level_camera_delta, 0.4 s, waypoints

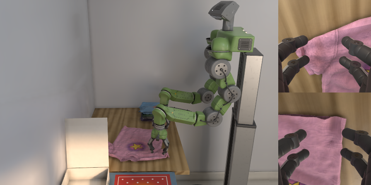R 143 851 1676, -13 99 2, 97 13 -22, 53, tips 18 -35 146, 18 34 146, -18 35 146, -18 -35 146. L 108 850 1362, -3 100 1, -98 -3 21, 51, tips 19 33 147, 18 -34 147, -18 -33 147, -18 33 147. Base. Camera 910, 0 33 94, 100 1 0

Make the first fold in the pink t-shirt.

R463509509498501486504t500498500i500502500m500502500r500498500 L427508512499502496506t500503500i500497500m500497500r500503500 B500500500
